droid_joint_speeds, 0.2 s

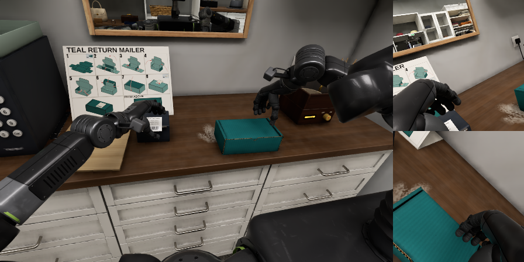R joints 110 39 -78 105 78 -90 58, 509 -128 140, -10 0 -99, 99 11 -10, 68, tips 15 5 125, 21 88 126, 4 88 126, -12 89 122, -27 89 109. L joints 75 76 -62 113 97 -25 12, 532 228 126, 34 -56 -75, -78 28 -56, 70, tips 15 -5 125, 21 -90 125, 4 -89 125, -13 -89 122, -27 -90 109. Torso joints 216. Base. Camera -16 250 485, 79 -21 -58, -22 -97 6

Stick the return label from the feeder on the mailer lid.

[0.03, -0.14, 0.00, -0.39, 0.27, -0.18, -0.37, 0.27, 0.000, -0.006, 0.001, 0.000, 0.000, 0.000, 0.000, 0.000, 0.000, 0.000, 0.000, 0.000, 0.000, 0.000, 0.000, -0.39, 0.28, 0.20, -0.05, 0.83, 0.28, -1.44, 0.41, 0.000, -0.030, 0.000, 0.000, 0.024, 0.000, 0.000, 0.020, 0.000, 0.000, 0.022, 0.000, 0.000, 0.018, 0.000, 0.000, 0.000, 0.000, 0.00]
